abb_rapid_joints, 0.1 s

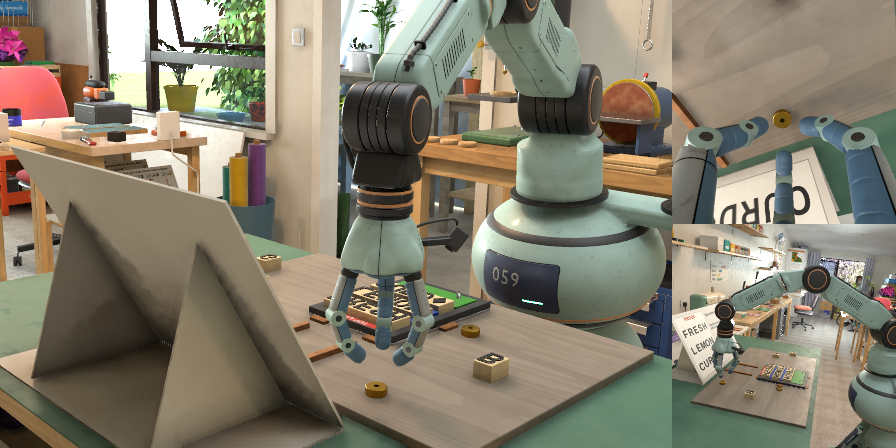R joints -15 51 64 -2 59 -21, 609 164 69, 0 0 -100, 81 59 0, 36, tips 0 -26 147, 22 13 147, -22 13 147. Torso joints 290. Base. Camera 1264 735 412, -69 -68 -23, -70 71 2
MoveAbsJ [-14.7,50.7,63.9,-1.8,58.7,-20.6], vmax, fine, tool0;
g_MoveTo 35.9;
Set_thumb [0.0,-26.3,146.7];
Set_index [22.4,12.8,146.5];
Set_middle [-22.3,13.0,146.5];
Set_torso [290.4];
Set_base [0.0,0.0,0.0];

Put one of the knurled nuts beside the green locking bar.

MoveAbsJ [-14.6,51.3,63.9,-1.8,58.1,-20.6], vmax, fine, tool0;
g_MoveTo 35.8;
Set_thumb [0.0,-26.7,147.0];
Set_index [22.4,13.5,146.8];
Set_middle [-22.3,12.5,146.8];
